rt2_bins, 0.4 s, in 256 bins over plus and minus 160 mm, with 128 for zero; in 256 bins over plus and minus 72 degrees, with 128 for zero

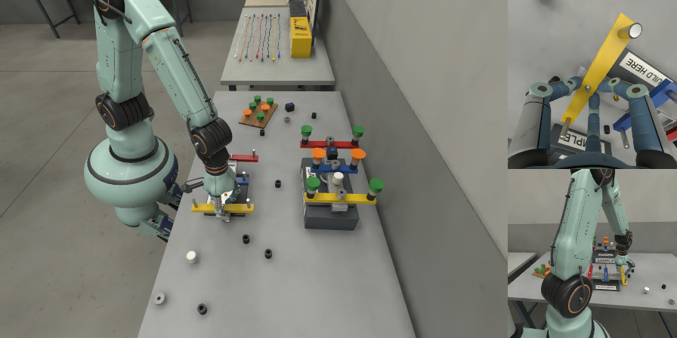R 303 -226 85, 0 -5 -100, 0 100 -5, 22, tips 0 -26 146, 15 9 143, -10 9 144. Base. Camera 450 -675 723, -8 68 -73, 100 8 -3

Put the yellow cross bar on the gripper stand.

0 129 129 128 130 128 128 201 128 116 131 131 133 129 123 136 130 128 128 128
